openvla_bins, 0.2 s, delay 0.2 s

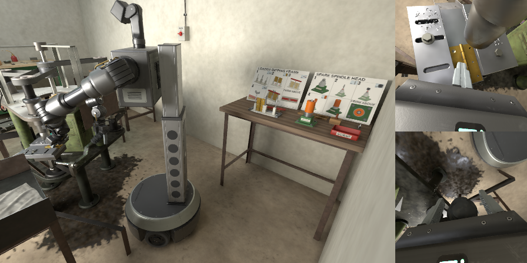R -677 64 1415, -8 94 33, 83 25 -50, 81. L -940 95 1305, -61 59 52, 32 -42 85, 0. Base. Camera 1330, 0 -90 -44

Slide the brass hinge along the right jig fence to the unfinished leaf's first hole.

128 128 128 128 128 128 189 128 128 128 128 128 128 0 128 128 128
